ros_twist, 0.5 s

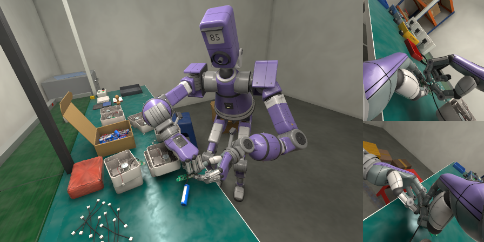R 681 12 63, -1 14 -99, 42 90 12, 0, tips 17 37 106, 18 59 108, 6 43 74, -10 40 66. L 670 17 59, 47 -88 -6, -88 -47 2, 8, tips 14 -43 123, 15 -77 126, 4 -55 124, -10 -40 66. Camera 1087 201 479, -79 -42 -45, -42 90 -9

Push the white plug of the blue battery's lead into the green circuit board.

right_twist: {linear: {x: 0.000, y: 0.000, z: 0.000}, angular: {x: 0.00, y: 0.00, z: 0.00}}
right_gripper: {position: 0.000}
right_thumb: {thumb_x: 0.000, thumb_y: 0.000, thumb_z: 0.000}
right_index: {index_x: 0.000, index_y: 0.000, index_z: 0.000}
right_middle: {middle_x: 0.000, middle_y: 0.000, middle_z: 0.000}
right_ring: {ring_x: 0.000, ring_y: 0.000, ring_z: 0.000}
left_twist: {linear: {x: 0.000, y: -0.001, z: 0.000}, angular: {x: -0.02, y: -0.09, z: 0.33}}
left_gripper: {position: 0.000}
left_thumb: {thumb_x: 0.000, thumb_y: 0.000, thumb_z: 0.000}
left_index: {index_x: 0.000, index_y: 0.000, index_z: 0.000}
left_middle: {middle_x: 0.000, middle_y: 0.000, middle_z: 0.000}
left_ring: {ring_x: 0.000, ring_y: 0.000, ring_z: 0.000}
